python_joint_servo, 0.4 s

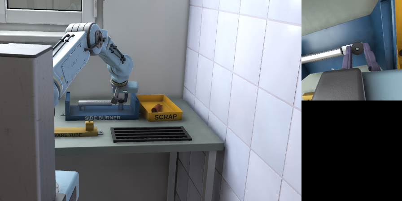R joints 10 65 -8 56 20 40 -52, 820 -139 69, 49 8 -87, 16 -99 0, 26. Torso joints 493. Base. Camera -752 -306 527, 96 2 -28, 3 -100 5
arm.servo_j([0.173, 1.128, -0.131, 0.972, 0.347, 0.703, -0.915])
arm.gripper.move(0.026)
torso.move(0.493)
base.move(0.000, 0.000, 0.000)

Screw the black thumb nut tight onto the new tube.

arm.servo_j([0.054, 1.134, -0.318, 0.990, 0.385, 0.650, -0.569])
arm.gripper.move(0.014)
